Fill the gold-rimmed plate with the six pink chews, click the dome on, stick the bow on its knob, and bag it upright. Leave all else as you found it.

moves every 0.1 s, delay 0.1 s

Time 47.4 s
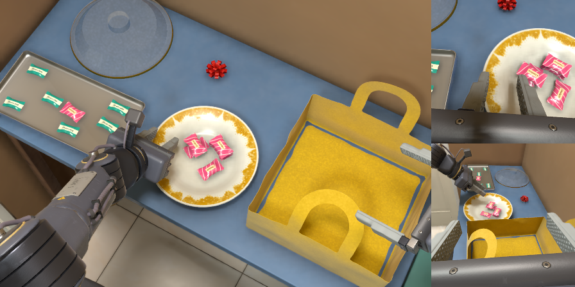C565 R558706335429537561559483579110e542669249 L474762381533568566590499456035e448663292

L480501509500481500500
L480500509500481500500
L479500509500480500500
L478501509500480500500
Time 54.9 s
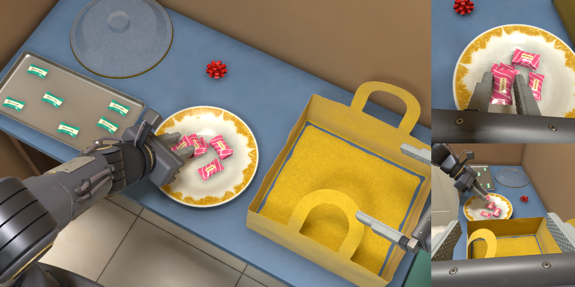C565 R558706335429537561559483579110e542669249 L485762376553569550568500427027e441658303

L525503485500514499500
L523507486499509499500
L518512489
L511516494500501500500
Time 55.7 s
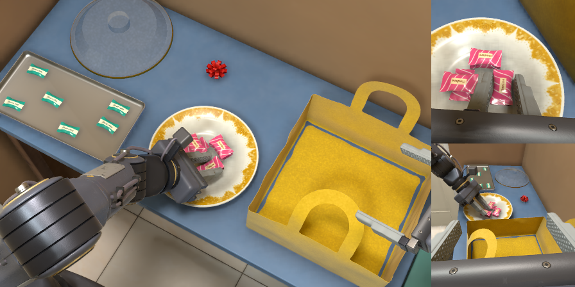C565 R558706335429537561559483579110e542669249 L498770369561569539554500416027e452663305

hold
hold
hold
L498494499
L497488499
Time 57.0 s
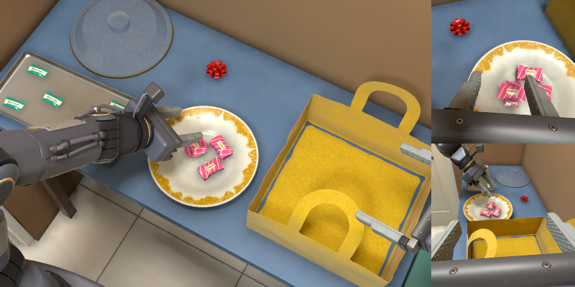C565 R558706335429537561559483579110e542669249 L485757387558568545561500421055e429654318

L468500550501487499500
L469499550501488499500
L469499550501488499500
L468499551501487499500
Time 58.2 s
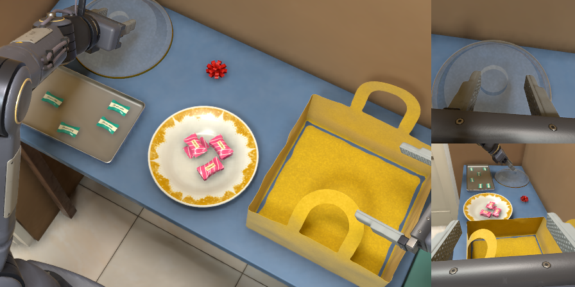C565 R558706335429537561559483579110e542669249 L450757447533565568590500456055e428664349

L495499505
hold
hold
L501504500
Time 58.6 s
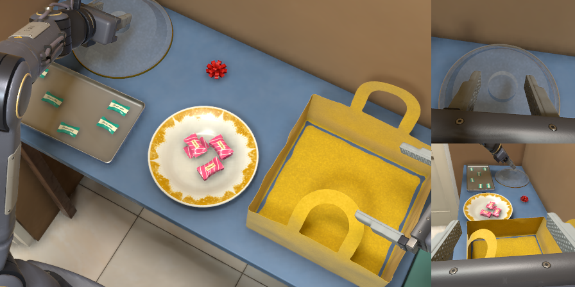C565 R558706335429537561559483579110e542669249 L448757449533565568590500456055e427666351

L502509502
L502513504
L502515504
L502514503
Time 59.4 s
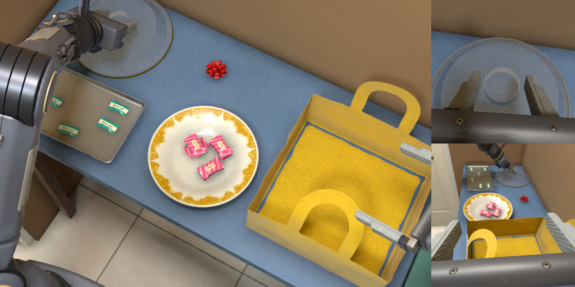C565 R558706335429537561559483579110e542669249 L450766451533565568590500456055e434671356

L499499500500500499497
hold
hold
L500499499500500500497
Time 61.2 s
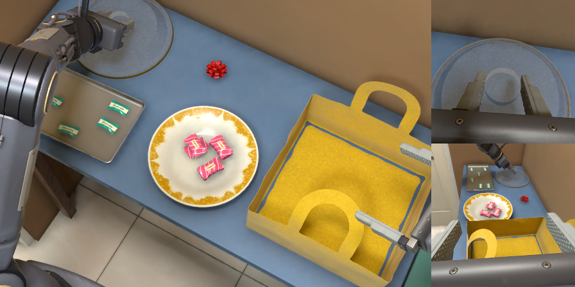C565 R558706335429537561559483579110e542669249 L450766451534564569590500456044e434671356

L499488499
L500476499
L502469496e484484484
L507470488
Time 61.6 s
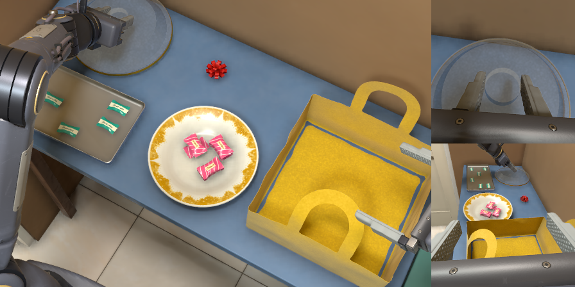C565 R558706335429537561559483579110e542669249 L450761451534565569590500456044e430669354

L513478477500501500500
L520488465500504500500
L525495457500508500500
L529499452500511500500
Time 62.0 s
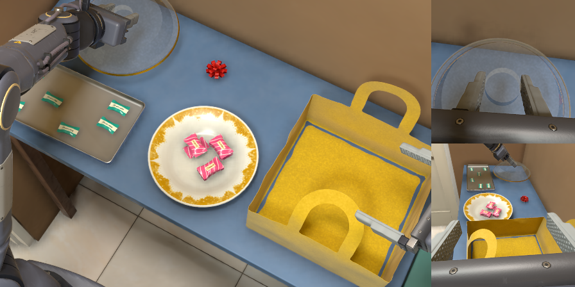C565 R558706335429537561559483579110e542669249 L455751442535564568589500454044e424661344

L530500450500513500500
L531500448500513500500
L530500449500513500500
L531500449500514500500
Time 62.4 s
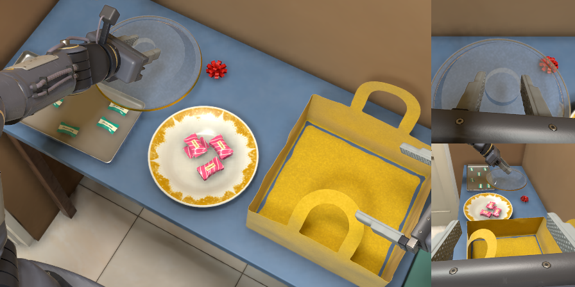C565 R558706335429537561559483579110e542669249 L467751421546564561580500439044e423657334

L530500449500514500500
L531500448500514500500
L530500449500513500500
L528500451499512500500
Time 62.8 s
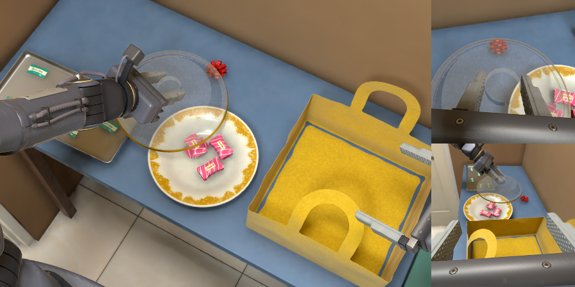C565 R558706335429537561559483579110e542669249 L481751399557564551566501425044e422654325

L526500454499510499500
L522502462500506499500
L517504470
L510506481
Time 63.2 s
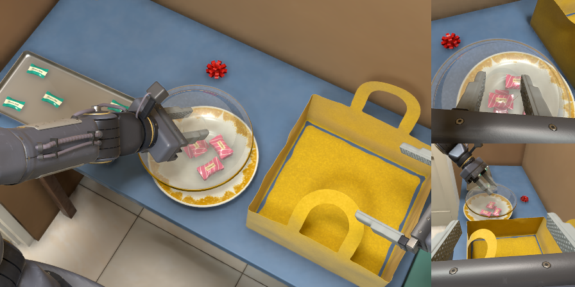C565 R558706335429537561559483579110e542669249 L492752380564564542555500416044e424653316

L504507491
L501505497
hold
hold
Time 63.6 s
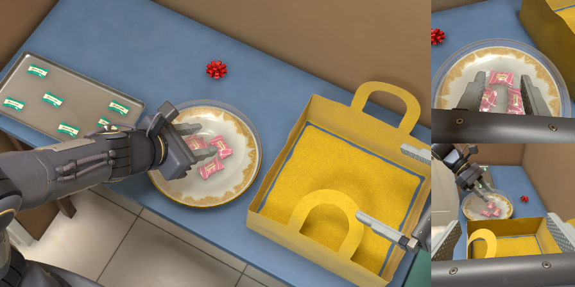C565 R558706335429537561559483579110e542669249 L495754375564564542555500416044e431654310

hold
hold
L498503500
L498507501
L499509501
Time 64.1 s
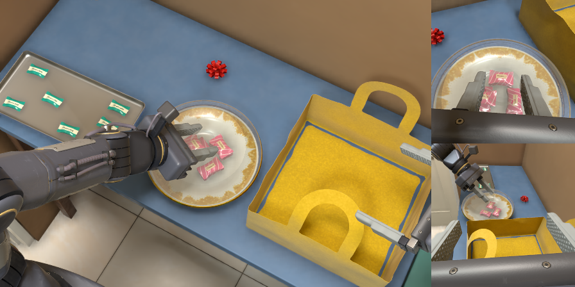C565 R558706335429537561559483579110e542669249 L495755375564564542554500416044e432654311

L499510500
L499510499
L499510499
L498511499
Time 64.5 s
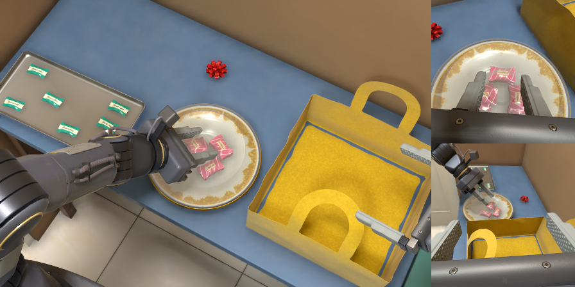C565 R558706335429537561559483579110e542669249 L495758375565564542554500416044e438656310

L498514499
L498515499
hold
hold
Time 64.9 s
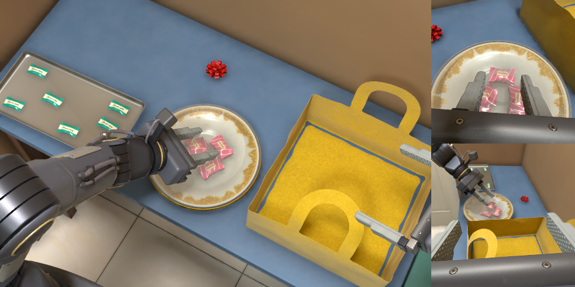C565 R558706335429537561559483579110e542669249 L495759375566561543554500416044e441658310

L498508499
L498504499
L498501499
L498499499
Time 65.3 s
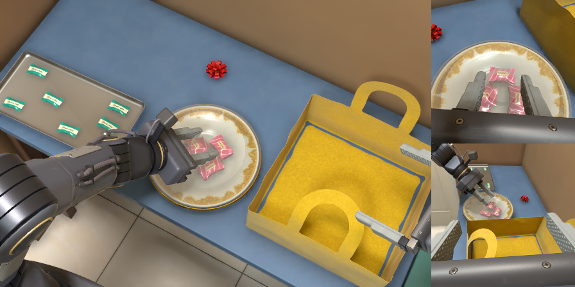C565 R558706335429537561559483579110e542669249 L495759375566562543554500416044e440657310

L498495499
L498492499
L499492500
L499496500
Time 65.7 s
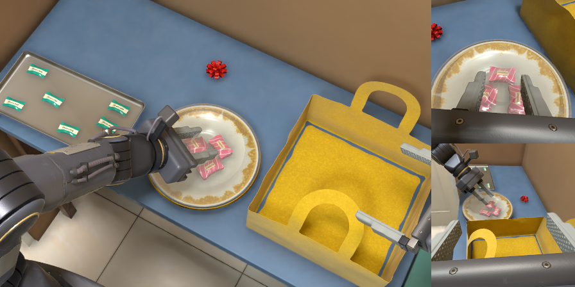C565 R558706335429537561559483579110e542669249 L495757375564564542554500416044e436656310

hold
hold
L499501499
L499503499
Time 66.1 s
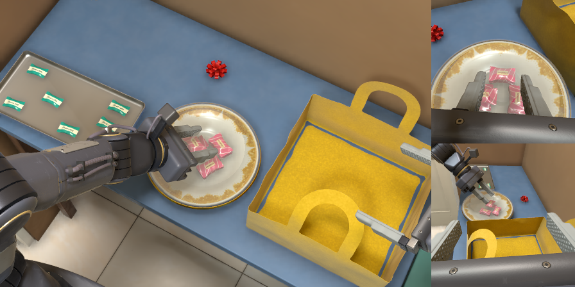C565 R558706335429537561559483579110e542669249 L495757375564564542554500416044e435655310

L499504500
L499504500500500500512
hold
hold
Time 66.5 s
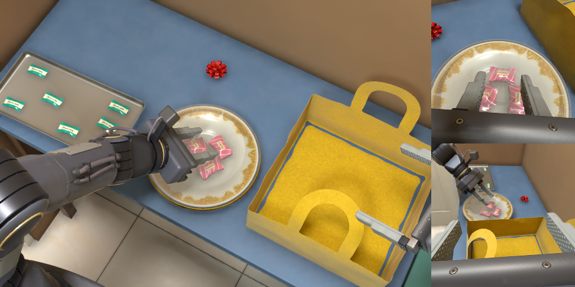C565 R558706335429537561559483579110e542669249 L495759375564564542554500416044e438656310

hold
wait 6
L498500500
hold
hold
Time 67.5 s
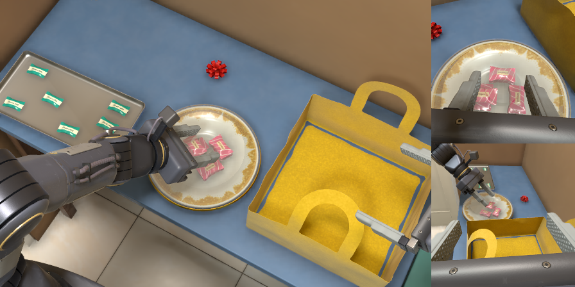C565 R558706335429537561559483579110e542669249 L495759375564564542554500416056e438656310

hold
L498495499
L498490500500500500495
L497484504
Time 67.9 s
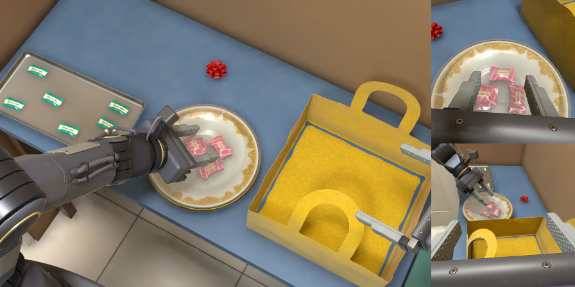C565 R558706335429537561559483579110e542669249 L494758375564564542554500416056e437656310

L498483511500501500500
L500488522500503500500
L501495533500506500500e488502538
L503499542500509500500e495507544
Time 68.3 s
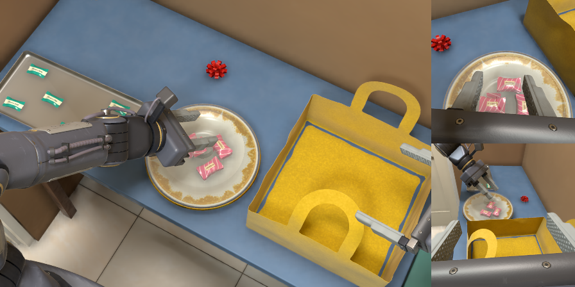C565 R558706335429537561559483579110e542669249 L495752382565565540552500414051e427654317

L503499547500512499500e504512544
L503500548500513500500
L503501548500514500500
L503502549500514500500
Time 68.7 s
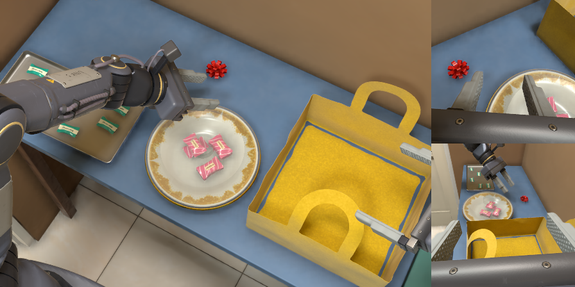C565 R558706335430537561559483579110e542669249 L497752402571564528536500407051e428658334

L502503547500512500500
L501508540500508500500
L501515532500505500500
L501522520
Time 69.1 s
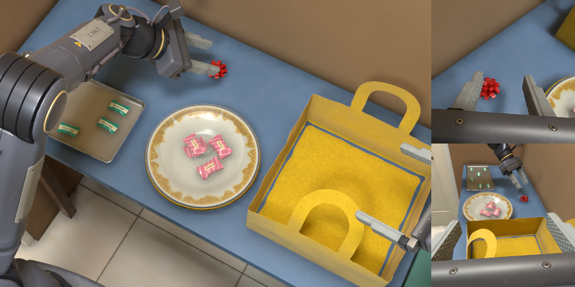C565 R558706335430537561559483579110e542669249 L498755420574565516522499402051e438668349

L500525511
L499519504
L499512501
L500506499
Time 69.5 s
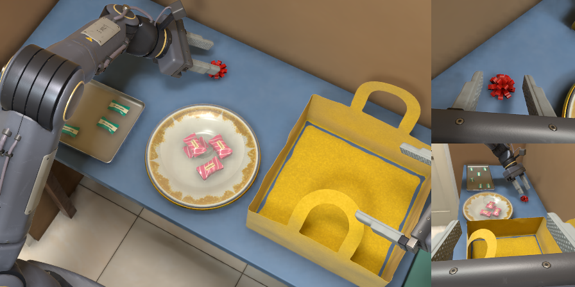C565 R558706335429537561559483579110e542669249 L498764425575565515520499402051e441676357

hold
hold
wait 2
L500504500
L502509500
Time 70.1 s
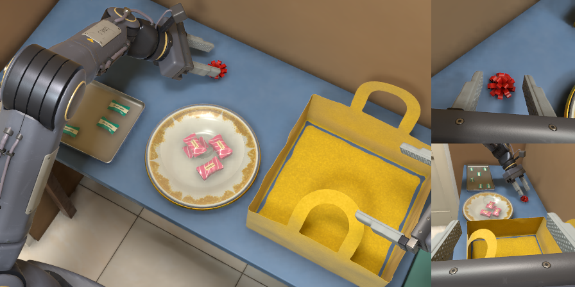C565 R558706335429537561559483579110e542669249 L499766425575565515520500402051e441676358

L504514501501500500500
L505516501
L504515501
L502510501e508509504
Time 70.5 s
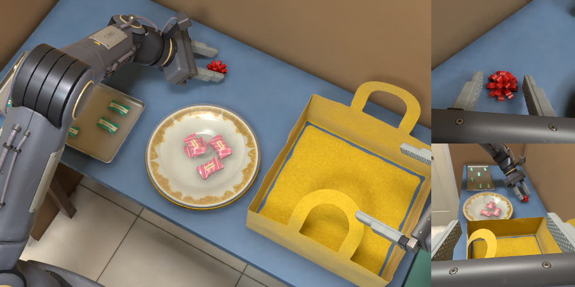C565 R558706335429537561559483579110e542669249 L501772425575565516520500402051e443680360

L501506500
hold
hold
L499499499500499500497
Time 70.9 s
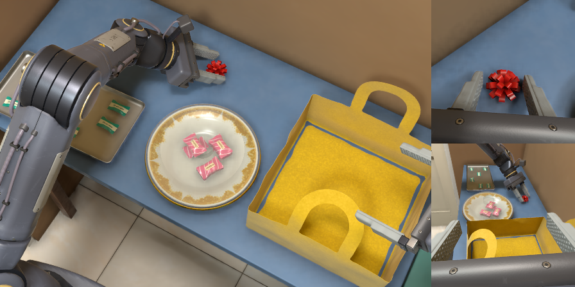C565 R558706335429537561559483579110e542669249 L501774426575565516520500402051e445682361

L499499499500499500496
L499499500500500500500
L499499500
L499499500500500500497
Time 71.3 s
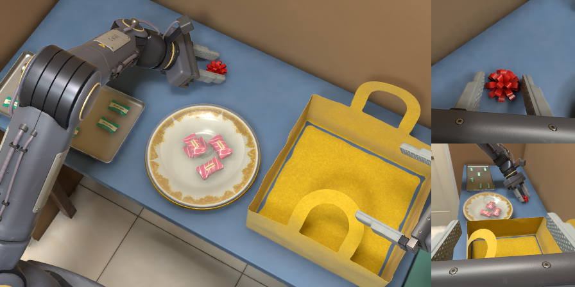C565 R558706335429537561559483579110e542669249 L501774426574565516521500402047e445682361

hold
L499499499500500500497
hold
L499500500500500500497
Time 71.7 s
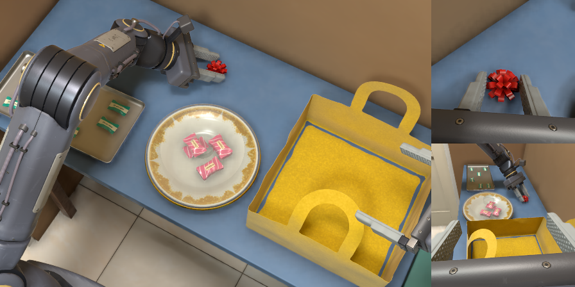C565 R558706335429537561559483579110e542669249 L501774426574565516521500402041e445682361

hold
hold
L499499500500500500496
L499499500500500500509
hold
hold
L500500499
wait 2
L499495499
L499488499
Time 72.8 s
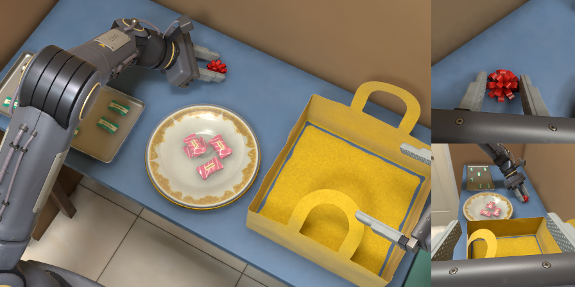C565 R558706335429537561559483579110e542669249 L501774426574565516521500402041e445682361

L499476499
L500467499
L500461496
L498459491
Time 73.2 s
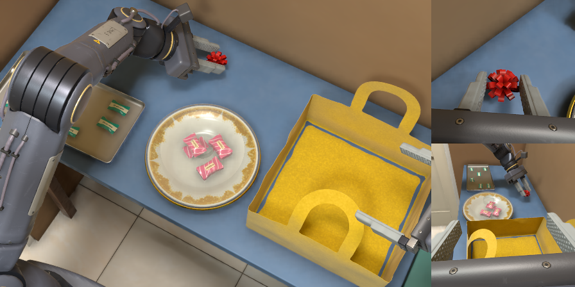C565 R558706335429537561559483579110e542669249 L501764425574565516521500402041e443677357

L496462478500502499500
L495472466500505499500
L495484455500510500500
L494493447500515500500
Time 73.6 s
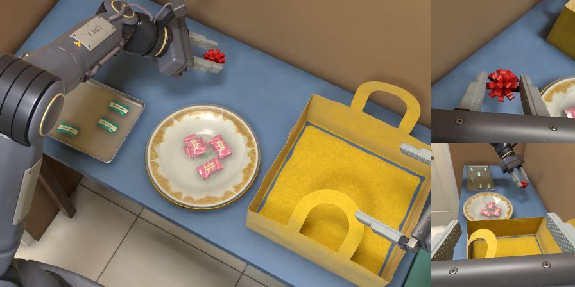C565 R558706335429537561559483579110e542669249 L500750415576564513516500401041e437667348

L493498442500518500500
L492499443499519500500e487489486
L493499446499518500500
L494500453500515500500
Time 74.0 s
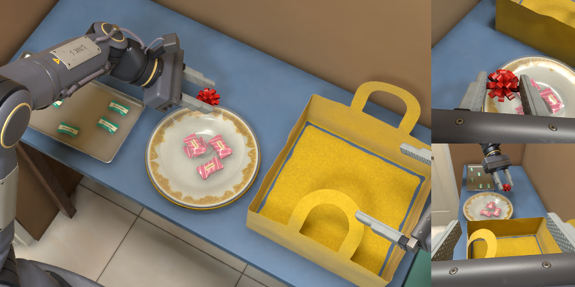C565 R558706335429537561559483579110e542669249 L497749391576564493491500400041e429661341

L495501461500510500500
L496502469500506500500
L497506479
L498509488
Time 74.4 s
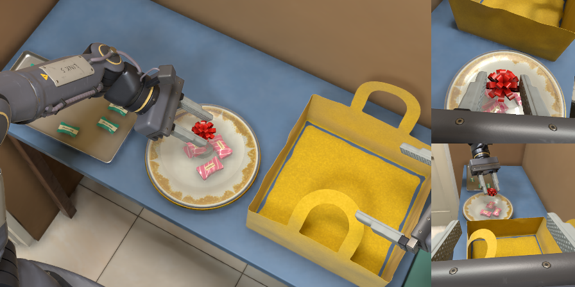C565 R558706335429537561559483579110e542669249 L495750375575564483478500402041e424657336

L498510495
L499509499
L499505500
hold
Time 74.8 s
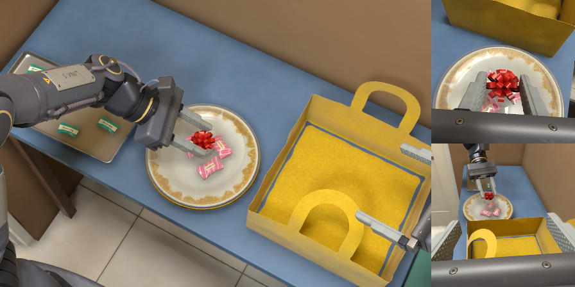C565 R558706335429537561559483579110e542669249 L495754374575564483478500402041e425658337

hold
L499499500500500500512
hold
hold
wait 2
